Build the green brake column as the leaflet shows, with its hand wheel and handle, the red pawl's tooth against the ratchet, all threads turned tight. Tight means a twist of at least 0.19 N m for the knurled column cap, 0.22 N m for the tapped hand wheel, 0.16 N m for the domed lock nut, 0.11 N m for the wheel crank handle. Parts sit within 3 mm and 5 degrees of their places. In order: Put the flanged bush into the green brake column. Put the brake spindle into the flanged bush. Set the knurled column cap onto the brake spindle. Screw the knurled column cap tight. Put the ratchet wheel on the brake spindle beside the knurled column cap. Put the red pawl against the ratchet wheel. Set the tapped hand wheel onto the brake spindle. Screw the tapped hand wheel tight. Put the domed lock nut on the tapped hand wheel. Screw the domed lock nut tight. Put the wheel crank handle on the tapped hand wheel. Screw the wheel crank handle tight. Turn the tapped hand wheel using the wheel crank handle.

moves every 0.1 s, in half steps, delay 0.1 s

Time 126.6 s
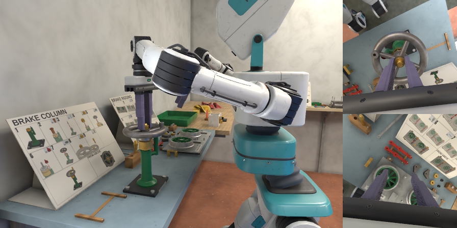C510 R504542547459591511487482598060e573503598 L472548446500600500437500422025e497500378

L500500500500504500500
hold
hold
L500500500500490500500
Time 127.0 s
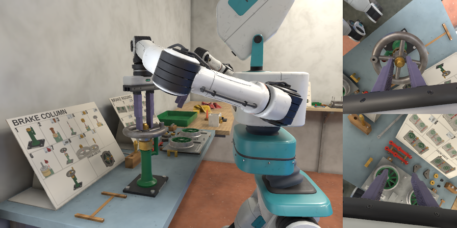C510 R504542547459591511487482598060e573503598 L472548446500600500429500429033e497500378

L500500500500450500500
L500500500500408500500
L500500500500390500500
L500500500500386500500
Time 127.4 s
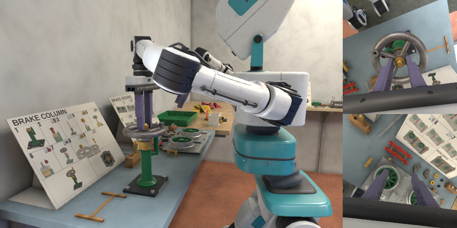C510 R504542547459591511487482598060e573503598 L472548446500600500460500408033e497499378

L500500500500384500500e508480497
L500498500500384500500
L500500500500386500500
L500500500500386500500e510480498
